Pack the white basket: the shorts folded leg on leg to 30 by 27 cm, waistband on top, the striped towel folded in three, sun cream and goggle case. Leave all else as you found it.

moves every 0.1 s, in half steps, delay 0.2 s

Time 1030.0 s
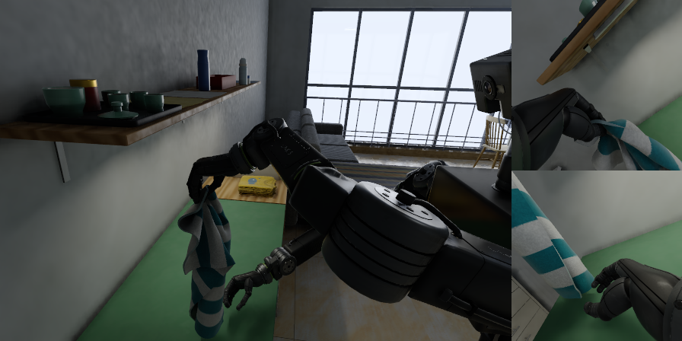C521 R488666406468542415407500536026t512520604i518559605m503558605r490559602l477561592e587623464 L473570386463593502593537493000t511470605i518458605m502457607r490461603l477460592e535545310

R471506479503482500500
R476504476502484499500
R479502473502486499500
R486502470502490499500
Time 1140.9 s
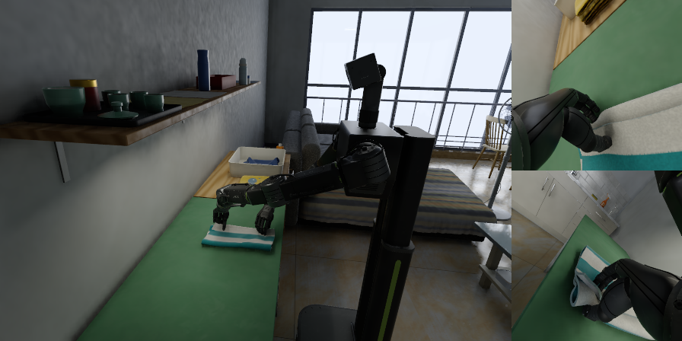C521 R516680524491598480461478411032t512516605i518561606m504560606r489558602l476555592e587634597 L466679534493597479527481406037t512486605i517429605m504444606r489442602l477425592e522605471

R498500491t501506500i500492499m500494499r500495500l500495500 L506504485t500495499i500501500m500506499r500505500
R498500491497500500500t501507500i500491499m500493499r500495500l500495500 L506504485t500495500i501500500m500507499r500506500
R498500491497500500500t501508499i500491499m500493499r500494500l500495500 L506502485t500495500i501500500m500507499r500506500
R497498490496500501500t501503499i500492499r501494500l500495500 L505502483r500506500
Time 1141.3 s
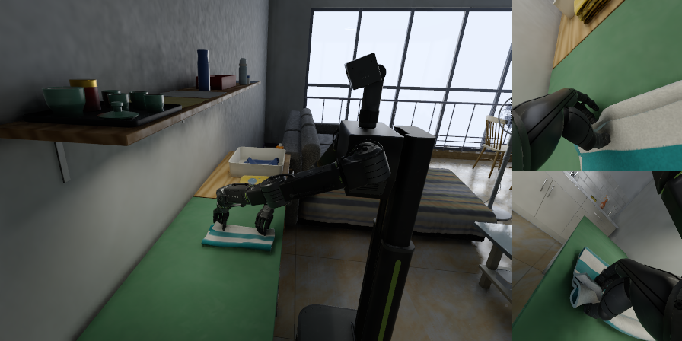C521 R515679523490597479461476411023t512519605i518555606m504554606r489551602l477548592e587634596 L467679532494597477527480406031t512481605i517424605m503451606r489448602l477425592e521604469

Ri500496499m500493499r501494500l500495500 L506500485496500498500t500495500m500506500r500506500e495492494
R499500493m500493499r500494499 Lt500495500i501503501m500506500r500506499
Rm500494499r500494499 Lt500494500i501503501m501506499r500506499
Rm500493499r500494499 Lt500493499m501503498r500505500
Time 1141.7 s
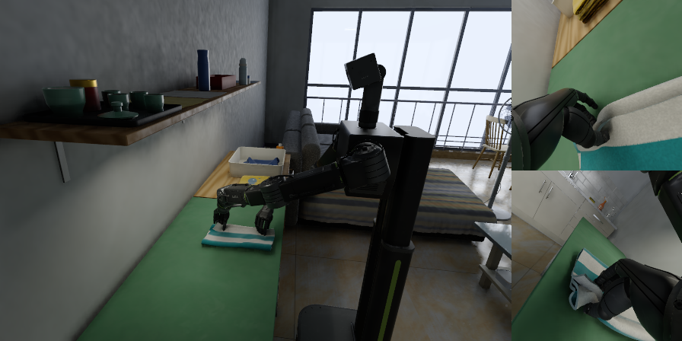C521 R515679522489597477461474412019t512518605i518550606m503550606r490545603l476542592e586635596 L467679531494597477527479406027t512478605i517420605m503456606r489455603l476425592e520604467

Rt502515497i499493498m500496498r500499500l500503500 L502502493t500492499i501501500m501503498
Rt504532490i499484494m501492496 Lt501488497i500506501m501507497r500488500
Rt506545478i499477489m501487493l500502500 Lt503471488i500516501m501512494r500486499l500501500
Rt507544474i499477487m501486492r501499499 Lt506459476i500526499m501517491l500502501
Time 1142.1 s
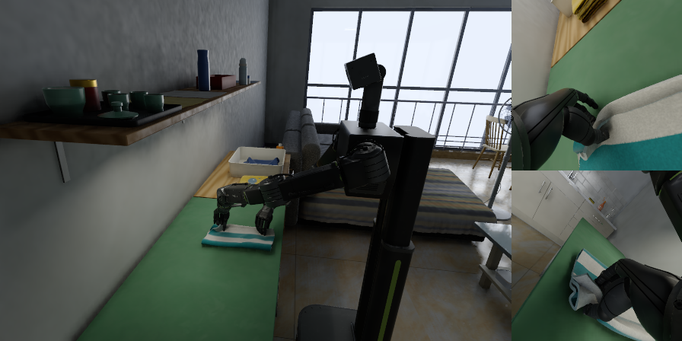C521 R515679522489597476461474412018t512517605i518550606m503547607r489541603l477540592e586635596 L468679530494597476527478406026t512476606i517420605m503457607r489461603l476425592e520603467

R502502499i498476487m501485492r500498499l500498500 Lt506457472i500526497m501518489
Rt507540475r500497500 Lt506459473i500518496m501520489r500501501l501502500
Rt507540475i498475487m501484492r500496500l501497500 Lr500504501l501501500
Rt507541474i498474486m501483492 Lt504464475m502521488
